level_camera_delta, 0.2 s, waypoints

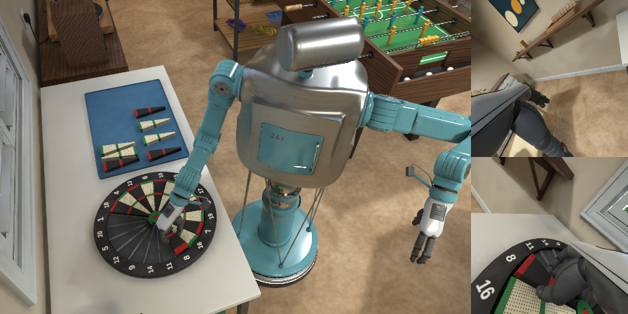R -180 1103 623, 8 99 -10, -78 0 -63, 17, tips 16 24 124, 16 68 125, 7 44 63. L 514 878 497, 0 100 0, 31 0 95, 96, tips 15 12 123, 21 -106 124, 4 -106 125. Base. Camera 1149, 2 74 67, 100 -3 0

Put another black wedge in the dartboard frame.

R500501500500500500499t501499500i500500500m500500500
